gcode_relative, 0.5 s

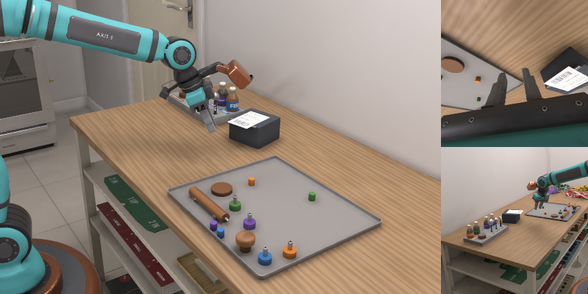R 646 -17 115, 38 -10 -92, 28 96 0, 28. Base. Camera 275 -1255 680, 28 86 -44, 95 -30 0

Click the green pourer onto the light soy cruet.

G91 G1 X-9.6 Y-134.2 Z-6.9 A4.0 B12.3 C0.7 S28.2
